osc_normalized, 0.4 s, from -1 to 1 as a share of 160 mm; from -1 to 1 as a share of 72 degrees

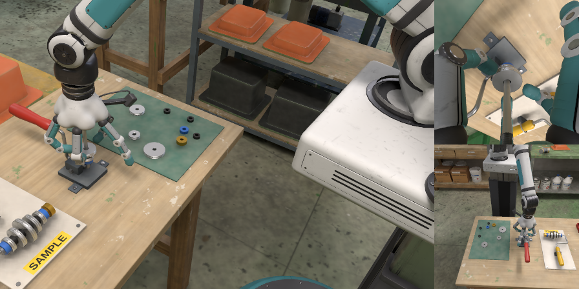R 589 274 79, 0 0 -100, -2 100 0, 47, tips 0 -32 133, 96 -31 141, 18 26 133, -18 25 133, -99 -32 140. Base. Camera 27 708 709, 37 -66 -65, -81 -57 12

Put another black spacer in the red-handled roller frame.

[-0.006, 0.002, 0.092, 0.000, 0.000, 0.000, 0.39, 0.000, 0.000, 0.000, 0.061, -0.018, -0.045, 0.000, 0.000, 0.000, 0.000, 0.000, 0.000, -0.042, -0.013, -0.039, 0.000, 0.000, 0.000]
